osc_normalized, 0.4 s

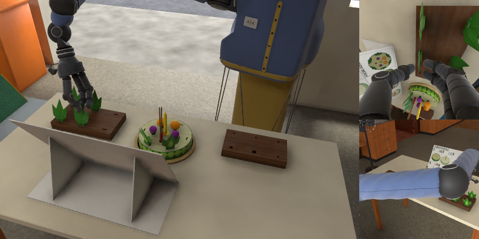R 854 -418 910, 19 37 -91, -92 -25 -30, 18, tips 0 -21 177, 15 20 178, -15 20 178. Base. Camera 1451 359 1542, -69 -41 -60, -52 85 2

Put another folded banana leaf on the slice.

[0.050, 0.014, -0.165, 0.000, 0.000, 0.000, 0.76, 0.000, 0.000, 0.000, 0.000, 0.000, 0.000, 0.000, 0.000, 0.000, 0.000, 0.000, 0.000]
